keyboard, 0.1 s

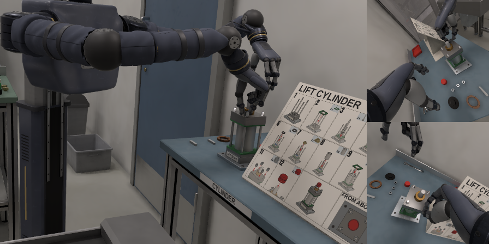R 202 258 1142, -5 99 14, 95 0 31, 2, tips 14 34 124, 16 59 126, 7 44 70, -10 40 62, -21 39 55. L 272 211 1357, 0 100 0, -46 0 89, 90, tips 15 6 124, 24 -99 125, 7 -99 125, -10 -40 66, -22 -39 59. Base. Camera 427, 2 26 97, 100 -9 0

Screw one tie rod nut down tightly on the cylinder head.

R> f1 i1 e9 x2 thumb 0 1 -1 index 0 -2 -1 middle 0 0 -2 ring 0 0 -2
